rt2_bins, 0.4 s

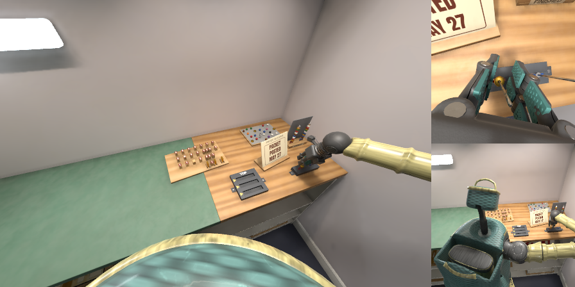R 694 -385 84, 40 3 -91, 8 -100 0, 25. Base. Camera 132 10 670, 73 10 -68, 14 -99 0

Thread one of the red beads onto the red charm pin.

0 128 128 162 128 128 128 198 128 128 128
